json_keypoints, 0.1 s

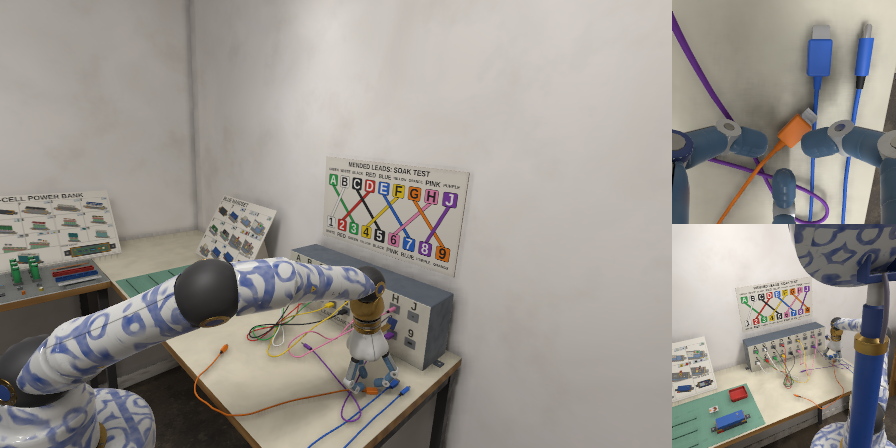R 589 -272 24, 10 -2 -99, -50 -86 -4, 28, tips 0 -22 133, 19 11 132, -19 11 133. Base. Camera 30 -677 561, 70 67 -24, 70 -71 6
{"arm": {"points": [576.9, -269.8, 143.0, 601.0, -251.2, 24.5, 577.0, -292.6, 22.8], "thumb": [0.0, -21.9, 132.8], "index": [19.2, 11.3, 132.3], "middle": [-18.8, 10.9, 132.6]}, "base": [0.0, 0.0, 0.000]}

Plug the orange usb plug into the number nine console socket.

{"arm": {"points": [555.6, -268.7, 151.2, 587.4, -255.5, 34.7, 568.6, -289.0, 32.1], "thumb": [0.0, -17.0, 132.8], "index": [15.3, 9.3, 132.3], "middle": [-14.8, 8.9, 132.6]}, "base": [0.0, 0.1, 0.000]}
